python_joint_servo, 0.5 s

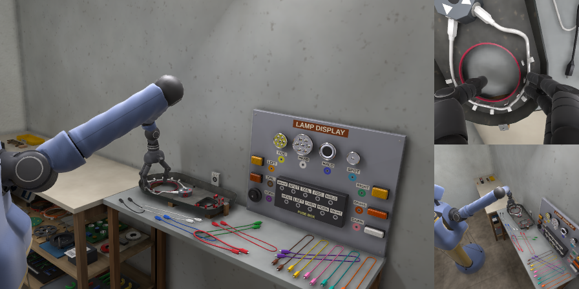R joints -28 124 7 104 -60 18 8, 654 -675 70, 3 -7 -100, -38 92 -8, 78, tips 0 -51 176, 15 49 178, -15 49 178. Torso joints 595. Base. Camera -1273 -596 832, 94 -19 -28, -19 -98 4
arm.servo_j([-0.483, 2.156, 0.126, 1.808, -1.042, 0.315, 0.142])
arm.gripper.move(0.078)
arm.move_thumb(0.000, -0.051, 0.176)
arm.move_index(0.015, 0.049, 0.178)
arm.move_middle(-0.015, 0.049, 0.178)
torso.move(0.595)
base.move(0.000, 0.000, 0.000)

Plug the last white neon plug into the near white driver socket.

arm.servo_j([-0.509, 2.150, 0.127, 1.798, -1.023, 0.302, 0.139])
arm.move_index(0.015, 0.050, 0.178)
base.move(0.000, 0.000, -0.001)
